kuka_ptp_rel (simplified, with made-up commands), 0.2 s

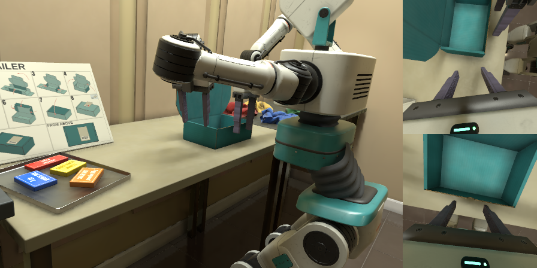R joints 140 -1 -124 113 -41 49 74, 309 17 69, -2 2 -100, 7 -100 -2, 84. L joints 110 70 -96 125 -71 79 -18, 375 217 111, 9 -30 -95, -96 -29 0, 69. Torso joints 253. Base. Camera -286 968 334, 62 -74 -26, -75 -66 8

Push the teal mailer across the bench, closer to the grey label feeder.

R: PTP_REL {A1 0.74, A2 -3.50, A3 -2.21, A4 -1.72, A5 -2.08, A6 -2.20, A7 3.49}
L: PTP_REL {A1 -1.07, A2 7.36, A3 0.47, A4 -1.65, A5 -0.62, A6 2.88, A7 -4.93}
